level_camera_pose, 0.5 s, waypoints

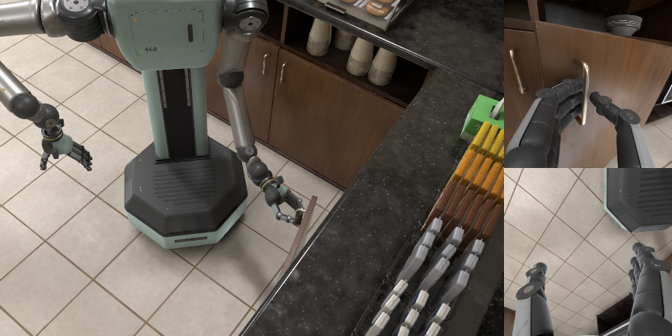R -563 1288 977, 0 100 0, 99 0 16, 126, tips 0 -75 145, 23 74 147, 0 74 147, -23 74 147. L 215 1365 835, 55 0 -83, -83 0 -55, 4, tips 0 12 145, 23 -10 146, 0 -10 147, -23 -10 147. Camera 1915, 4 79 61, 100 -5 0
R359822494500600500599500516126t500500500i500500500m500500500r500500500 L554841459555500417417500445004t500500500i500500500m500500500r500500500

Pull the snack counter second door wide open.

L527841464548500412412501452004
